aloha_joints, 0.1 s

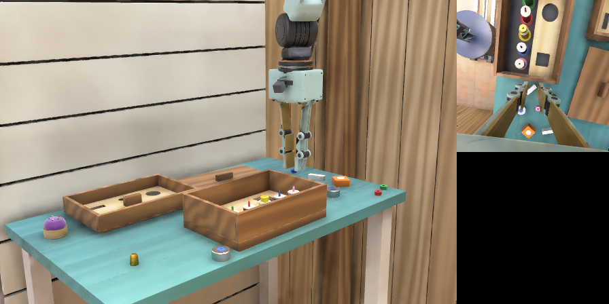R joints 72 44 102 1 35 -115, 278 -742 122, 1 2 -100, 67 -74 -1, 27. Torso joints 178. Base. Camera 442 604 484, 1 -97 -24, -100 0 -2
[1.253, 0.767, 1.774, 0.021, 0.613, -2.002, 0.15, 0.178, 0.000, 0.000, 0.000]

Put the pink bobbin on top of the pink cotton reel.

[1.300, 0.812, 1.691, 0.001, 0.634, -2.031, 0.15, 0.178, 0.000, 0.000, 0.000]
